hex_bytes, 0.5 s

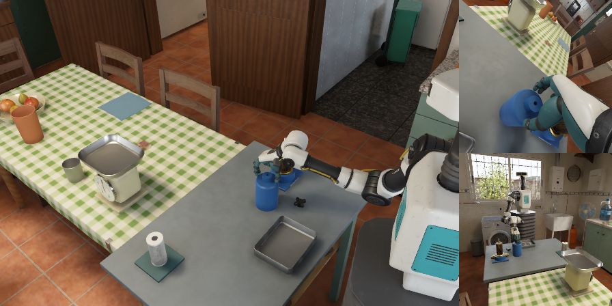R 110 1103 1215, 0 100 0, -82 0 58, 70, tips 15 5 125, 24 90 126, 6 90 126, -10 41 66, -21 40 59. Base. Camera 1258, -2 63 78, 100 3 0

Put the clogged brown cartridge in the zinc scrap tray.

4DB8725488008008001B98008008008008008008017DB807800800800800800800800800800
